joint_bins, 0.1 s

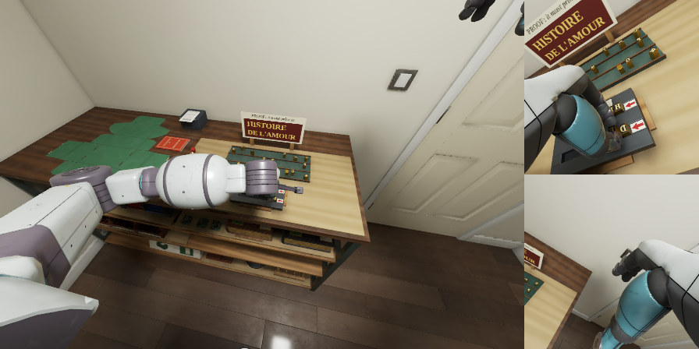R joints 114 56 -55 108 -102 105 -134, 630 -289 583, 0 0 -100, 100 0 0, 119, tips 21 -14 152, 30 130 154, 6 130 155. L joints 70 42 -77 127 26 -92 84, 568 68 60, 0 -1 -100, -99 -10 0, 3, tips 22 -41 153, 24 -73 155, 9 -56 79. Torso joints 531. Base. Head 12 47. Camera 153 16 626, 66 14 -74, 20 -98 0

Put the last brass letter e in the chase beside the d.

128 128 128 128 128 128 128 255 128 128 128 128 128 128 128 128 128 128 127 128 127 127 128 128 0 128 128 128 128 128 128 128 128 128 128 128 128 128 128 128
